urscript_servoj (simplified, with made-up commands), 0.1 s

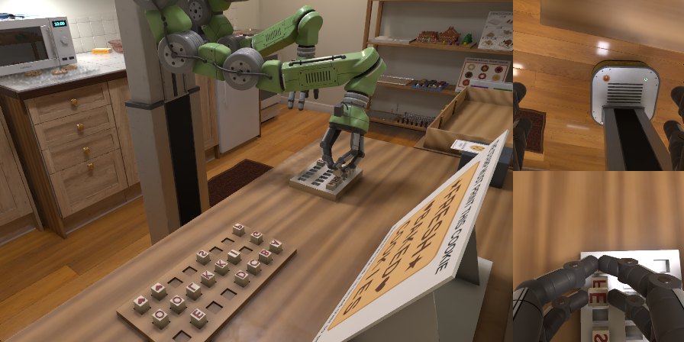R joints -16 18 47 35 98 142 -37, 566 -166 80, -8 -47 -88, -99 16 0, 0, tips 18 -6 146, 18 7 146, -18 15 146, -18 -17 146. L joints -4 -60 90 85 113 156 -153, 344 182 127, 0 0 -100, 0 -100 0, 126, tips 18 74 147, 18 -74 147, -18 -74 147, -18 74 147. Torso joints 765. Base. Camera 773 -978 486, -42 78 -46, 89 46 -2
right: servoj([-0.2870, 0.3074, 0.8124, 0.6073, 1.7017, 2.4783, -0.6376])
right: rq_move(255)
right: set_thumb([0.018, -0.006, 0.146])
right: set_index([0.018, 0.007, 0.146])
right: set_middle([-0.018, 0.015, 0.146])
right: set_ring([-0.018, -0.017, 0.146])
left: servoj([-0.0626, -1.0389, 1.5709, 1.4861, 1.9784, 2.7147, -2.6708])
left: rq_move(0)
left: set_thumb([0.018, 0.074, 0.147])
left: set_index([0.018, -0.074, 0.147])
left: set_middle([-0.018, -0.074, 0.147])
left: set_ring([-0.018, 0.074, 0.147])
set_torso([0.765])
set_base([0.000, 0.000, 0.0000])

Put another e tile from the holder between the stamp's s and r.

right: servoj([-0.3289, 0.3725, 0.7400, 0.5922, 1.7282, 2.4681, -0.5776])
right: set_thumb([0.018, -0.004, 0.145])
right: set_index([0.018, 0.003, 0.144])
right: set_middle([-0.018, 0.010, 0.145])
right: set_ring([-0.018, -0.012, 0.145])
set_base([0.000, 0.000, 0.0002])
